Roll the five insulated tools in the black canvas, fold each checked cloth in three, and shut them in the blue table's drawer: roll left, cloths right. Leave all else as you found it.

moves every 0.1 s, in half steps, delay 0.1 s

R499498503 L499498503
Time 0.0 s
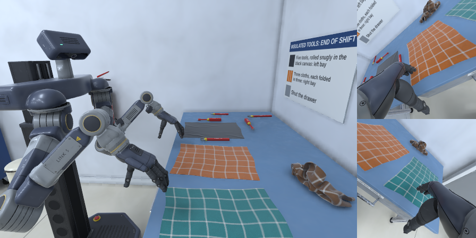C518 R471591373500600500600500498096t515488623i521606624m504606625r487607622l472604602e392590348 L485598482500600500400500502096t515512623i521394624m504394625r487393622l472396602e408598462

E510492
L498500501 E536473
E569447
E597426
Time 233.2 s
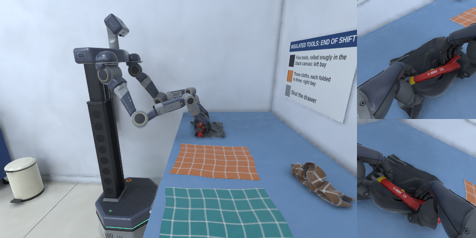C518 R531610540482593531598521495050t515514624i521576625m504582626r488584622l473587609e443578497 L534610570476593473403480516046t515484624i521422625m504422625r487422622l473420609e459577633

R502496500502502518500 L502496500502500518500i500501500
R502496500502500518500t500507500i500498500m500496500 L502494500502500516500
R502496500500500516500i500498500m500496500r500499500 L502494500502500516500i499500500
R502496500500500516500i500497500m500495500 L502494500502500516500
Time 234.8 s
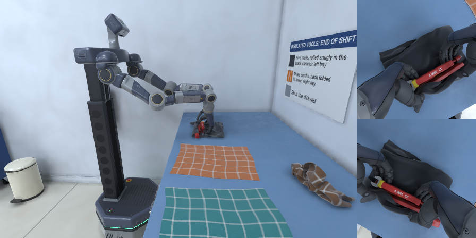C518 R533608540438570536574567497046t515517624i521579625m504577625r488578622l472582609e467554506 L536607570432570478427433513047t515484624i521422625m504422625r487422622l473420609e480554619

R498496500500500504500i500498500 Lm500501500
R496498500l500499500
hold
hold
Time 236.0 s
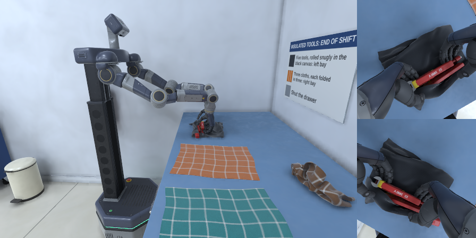C518 R533607540436568536572569497046t515516624i521577625m504577625r488578622l472580609e469552507 L536607570430568478429431513046t515484624i521422625m504423625r487422622l473420609e481552617

hold
hold
hold
hold
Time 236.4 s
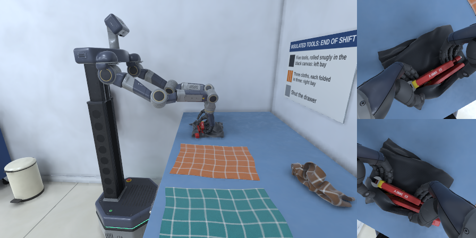C518 R533607540436568536572569497046t515516624i521577625m504577625r488578622l472580609e469552507 L536607570430568478429431513046t515484624i521422625m504423625r487422622l473420609e481552617

hold
hold
hold
hold
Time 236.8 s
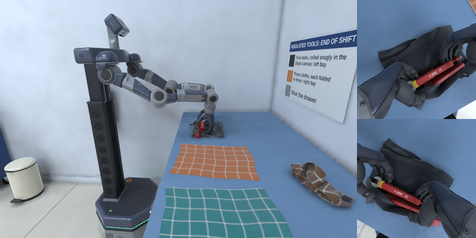C518 R533607540436568536572569497046t515516624i521577625m504577625r488578622l472580609e469552507 L536607570430568478429431513046t515484624i521422625m504423625r487422622l473420609e481552617

hold
hold
hold
hold
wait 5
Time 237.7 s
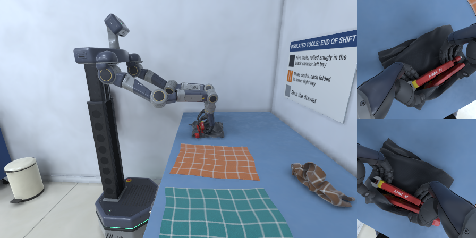C518 R533607540436568536572569497046t515516624i521577625m504577625r488578622l472580609e469552507 L536607570430568478429431513046t515484624i521422625m504423625r487422622l473420609e481552617

hold
hold
hold
hold
hold
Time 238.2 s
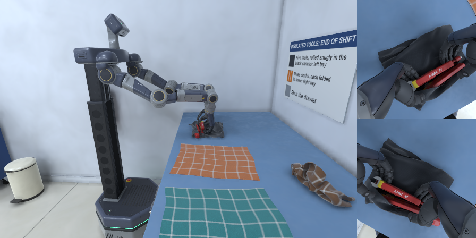C518 R533607540436568536572569497046t515516624i521577625m504577625r488578622l472580609e469552507 L536607570430568478429431513046t515484624i521422625m504423625r487422622l473420609e481552617

hold
hold
hold
hold
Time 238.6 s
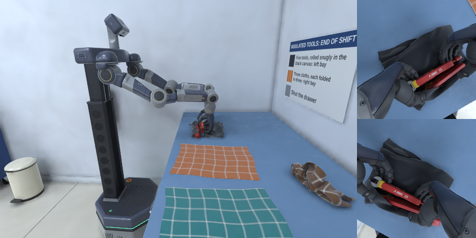C518 R533607540436568536572569497046t515516624i521577625m504577625r488578622l472580609e469552507 L536607570430568478429431513046t515484624i521422625m504423625r487422622l473420609e481552617

hold
hold
hold
hold
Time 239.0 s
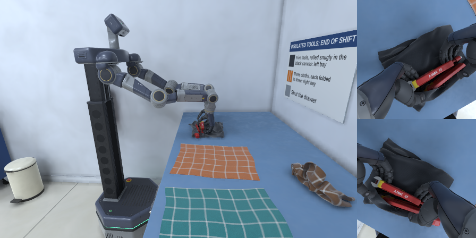C518 R533607540436568536572569497046t515516624i521577625m504577625r488578622l472580609e469552507 L536607570430568478429431513046t515484624i521422625m504423625r487422622l473420609e481552617

hold
hold
hold
hold
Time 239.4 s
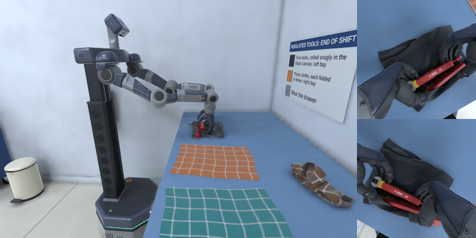C518 R533607540436568536572569497046t515516624i521577625m504577625r488578622l472580609e469552507 L536607570430568478429431513046t515484624i521422625m504423625r487422622l473420609e481552617

hold
hold
hold
hold
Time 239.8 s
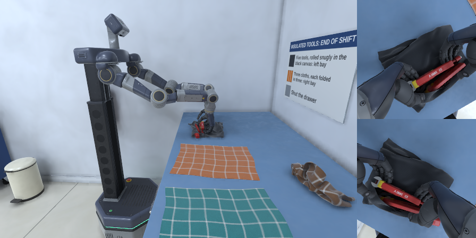C518 R533607540436568536572569497046t515516624i521577625m504577625r488578622l472580609e469552507 L536607570430568478429431513046t515484624i521422625m504423625r487422622l473420609e481552617

hold
hold
hold
hold
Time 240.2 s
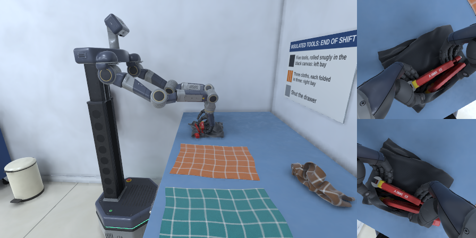C518 R533607540436568536572569497046t515516624i521577625m504577625r488578622l472580609e469552507 L536607570430568478429431513046t515484624i521422625m504423625r487422622l473420609e481552617

hold
R498496500500500498500t500499500i500501500m500501500r500501500l500501500 L500496500500500498500t500501500i500499500m500499500r500499500l500499500
R500492500500500496500t500497500i500503500m500503500r500503500l500503500 L502492500500500496500t500503500i500497500m500497500r500497500l500497500
R504490498498500492500 L504488500500500492500
R506486498498500488500t500496500i500503500m500504500r500503500l500503500 L506488500500500490500t500504500i500497500m500496500r500496500l500496500
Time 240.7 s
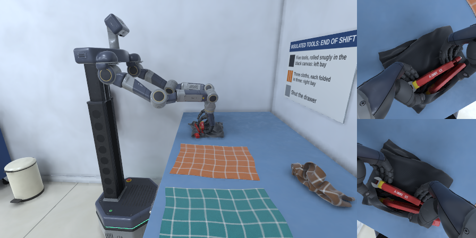C518 R533607540437569536573568497048t515515624i521578625m504578625r488579622l473581609e469552507 L537607570431569478428432513048t515485624i521421625m504422625r487421622l473419609e481552617

R504484500498500486500t500496500i500503500m500504500r500503500l500503500 L506486500500500486500t500504500i500497500m500497500r500497500l500497500
R502482498498500484500i500503500r500503500l500503500 L504482502500500482500i500497500m500497500r500497500l500497500e492514524
R500480496496498480500t500496500i500505500m500504500r500505500 L500480502500500478500t500504500i500496500m500496500r500496500e488520532
R496480496494498476500l500503500 L498480504500502476500l500497500
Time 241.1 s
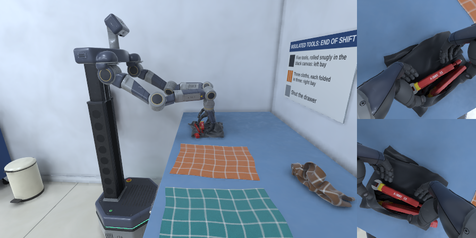C518 R535604540445575535580560496057t515511624i521582625m504583625r488583622l473586609e466556504 L539604570439576478421440513057t515489624i521417625m504417625r487417622l473414609e480555621

R494480496494498476500t500495500i500505500m500505500r500505500 L496478504500502476500t500505500i500495500m500495500r500495500
R494478492494498476500i500503500m500503500l500504499e476522474 L496478506502502476500t500503500i500497500m500497500r500497500l500497499
R496480490494498474500t500494500i500505500m500505500r500505500l500505498 L496482508502502474500t500506500i500495500m500495500r500495500l500495498
R496482490494498474500i500503500l500503499 L496482508500502474500t500503500m500497500r500497500l500496499
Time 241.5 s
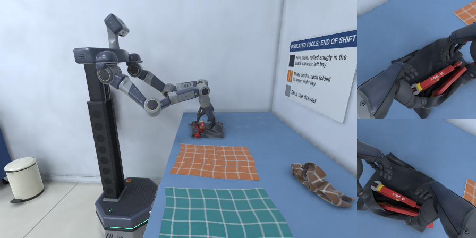C518 R535600538459586530589544495067t514506624i521588625m504588625r488589622l473589609e460562498 L539600571454586479412456514067t515494624i521412625m504412625r487411622l473411609e476561628

R494486492494498476500t501494500i500505500m500506500r500505500l500503499 L494484508500502476500t500506500i500494500m500494500r500495500l500495498
R494488492494498476500m500504500 L496488508502502474500t500503500i500497500m500497500l500498499
R496492490494498476500t500496500i500505500m500504500r500504500l500503499 L496492508502502474500t500505500i500496500m500495500r500495500l500496498
R496494490492500474500t500496500i500504500m500504500r500504500l500504498 L496494508502500474500t500504500i500496500l499495498
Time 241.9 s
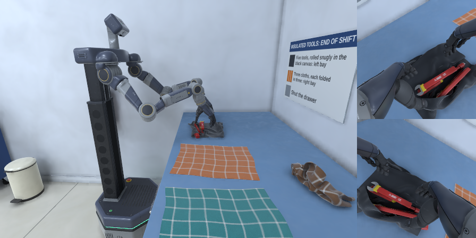C518 R536597536476594525596526494079t515500624i521594625m504594625r488594622l473594607e454568495 L540597572472594480405474515078t515500624i521406625m504407625r487406622l473407608e470567633

R494494490492500474500i500504500r500504500l500504498 L498494508504500474500t500504500i500496500m500496500r500496500l499494497
R496492490492500474500t500496500i500503500m500504500r500504499l500504498 L498494508504500472500t500503500i500496500m500496500r500496500l499495498
R496494490492500474500i500502500 L498494508502500472500t500503500i500497500m500496500l499496498
R496496488492500474500t500496500i500503500m500504500r500504500l500502499 L498496508502500474500t501504500i500497500m500496500r500496500l499495498
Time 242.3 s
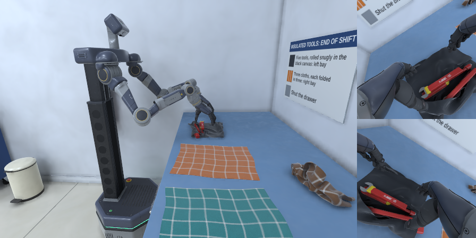C518 R536596533495598519600506493089t515495624i521599625m504598625r488599622l473599605e446574493 L540596574491598483401494515088t514505624i521401625m504402626r487401622l473403606e463572636

R498496488492500474500l499502499 L498496510502500474500i500498500
R498496488492500474500t500497499i500503499m500504500r500503500l499503498 L500496510502500472500t500503500i500497500m500496500r500496500l500496498
R496496486492500474500r500502500l500502499 L500498510502500472500e464522508
R496498486494500474500t500497499i500503499m500503500r500503500 L500498510504500472500t500502499i500498499m500497499r500497500l500498499e464520506
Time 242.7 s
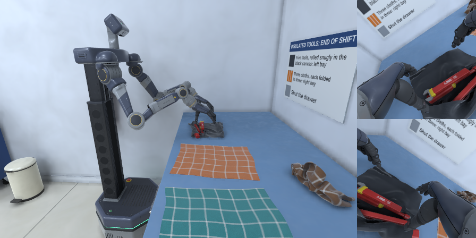C518 R536595530515598513599486494096t515491624i521602625m504603626r488603622l472602604e437580494 L541595576512598484402514515096t515509624i521397625m504397626r487396622l472398604e455578638

R498498488494500476500 L500498510502500476500m500498500
R498500490494500480500l500501499 L498500508502500480500t500502500i500498499l500499499
R498500494496500486500 L500500506502500486500
R498500496498500490500 L500500504500500490500
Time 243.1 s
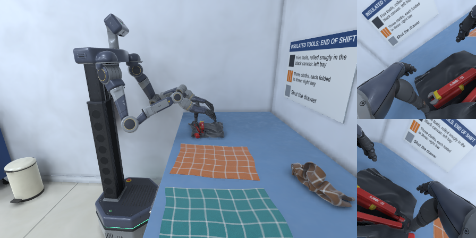C518 R537595527532594508595468495096t515488623i522606624m504606626r487607622l472603603e428585496 L542595578530594485407532516096t515511623i521395624m504394625r487393622l472397603e447583639

hold
hold
hold
R500500498 L498504500
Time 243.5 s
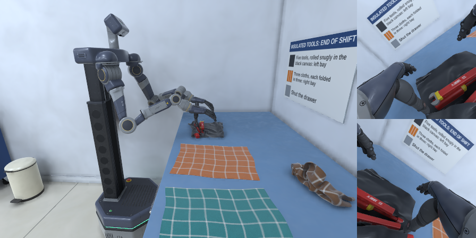C518 R537595527536593507593464495096t515488623i521606624m504606626r487607622l472604602e426586496 L543595579534593485408536516096t515512623i521394624m504394626r487393622l473399604e445584639

R500504496 L498510500
R500508496 L498520500
R502510496 L498526500
R502514494e500498494 L500530500
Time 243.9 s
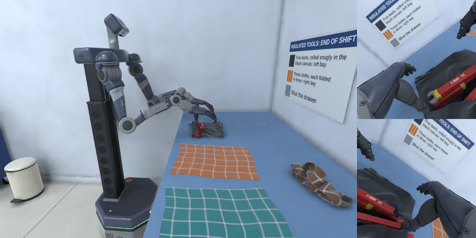C518 R537596526536593507593464495096t515488623i521606624m504606626r488607622l472604602e426586497 L543598579534593485408536516096t515512623i521394624m504394626r487393622l473399604e444585638

R500516494 L500530502
R500516498 L498528502
R498516500 L496524500
R496516500 L496522500
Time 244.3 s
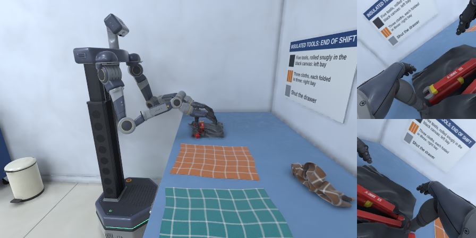C518 R538600525536593507593464495096t515488623i521606624m504606626r488607622l472604602e425586496 L543605579534593485408536516096t515512623i521394624m504394626r487393622l473399604e441586637

R496514500 L494518500
R494510500 L492510502
R492506500 L492504502
R488502502 L488500502
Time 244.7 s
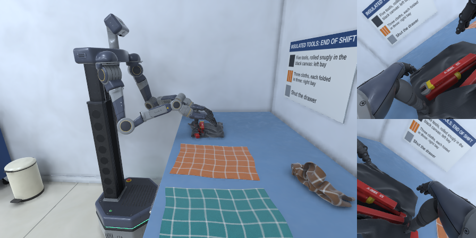C518 R537603525536593507593464495096t515488623i521606624m504606626r488607622l472604602e423587497 L542608579534593485408536515096t515512623i521394624m504394626r487393622l473399604e439587637

R484500502 L484500500
R484502502 L484498500
R486504500 L486498502
R488508500 L488500502
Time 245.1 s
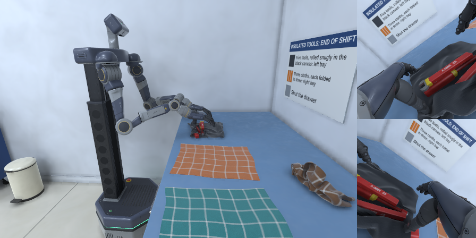C518 R535603525536593507593464495096t515489623i521606624m504606626r488607622l472604602e420588498 L539608579534593485408536516096t515512623i521394624m504394626r487393622l473399604e436588636

R488514502t500498499 L490500500
R490518502t500496499 L490498500
R492526500 L492500500
R496516500 L492500500
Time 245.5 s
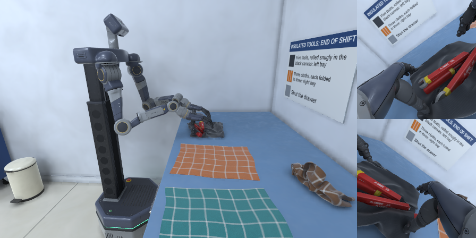C518 R532606526535593507594465495096t515487623i521605624m504606626r488606622l472604602e418589500 L537608579534593485408536515096t515512623i521394624m504394626r487393622l473399604e433589635

R494512500t500501501 L490498502
R492506502 L488498502
R490502502 L488498502
R488500500 L488498500
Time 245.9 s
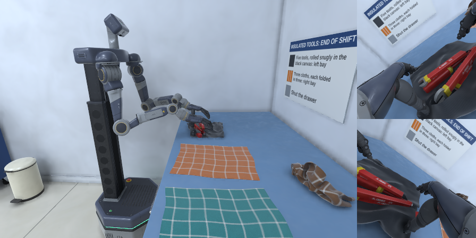C518 R531608526536593507593464495096t515488623i521605624m504606626r488606622l472604602e416590501 L535608580534593485408536515096t515512623i521394624m504394626r487393622l473399604e431589635

R488498500 L486500500e492500502
R484498502 L484500502
R480500502 L484498504
R480500502 L482498502
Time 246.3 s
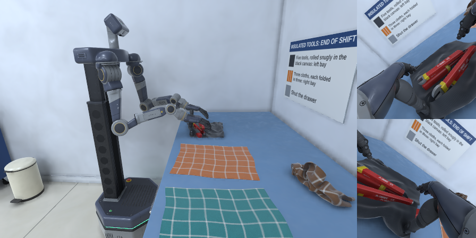C518 R529608526536593507593464495096t515488623i521605624m504606626r488606622l472604602e413590503 L533609580534593485408536516096t515512623i521394624m504394626r487393622l473399604e428590634

R478500502 L480498502
R478498502 L482500502
R480498502 L484500502
R486498502 L488498500
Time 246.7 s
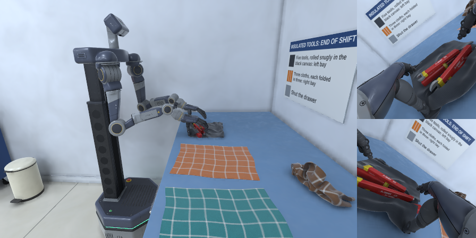C518 R524608527536593507593464495096t515488623i521605624m504606626r488606622l472604602e408591507 L529608580534593485408536515096t515512623i521394624m504394626r487393622l473399604e423591632

R490500500 L490500500
hold
hold
hold
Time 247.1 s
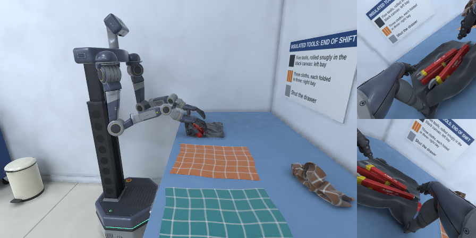C518 R523608527536593507593464495096t515488623i521605624m504606626r488606622l472604602e406592509 L528609580534593485408536516096t515512623i521394624m504394626r487393622l473399604e421591631

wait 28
R498496502
R498490502
R500484502
R502482502
R502482502
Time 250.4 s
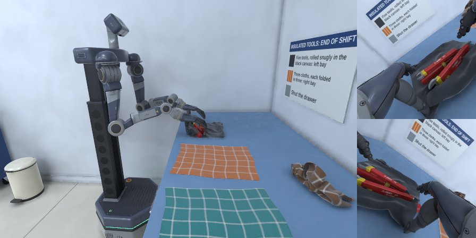C518 R523607527536593507593464495096t515488623i521605624m504606626r488606622l472604602e407592508 L528609580534593485408536516096t515512623i521394624m504394626r487393622l473399604e421591631

R506482502
R514484504
R520488504
R524490502e536490472
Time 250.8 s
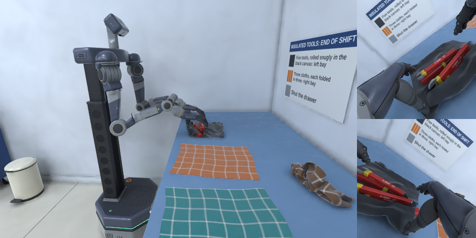C518 R525603528536593507593464495096t515488623i521605624m504606626r488606622l472604602e411591505 L528609580534593485408536516096t515512623i521394624m504394626r487393622l473399604e421591631

R524492502
R520496500
R516500500
R512506498
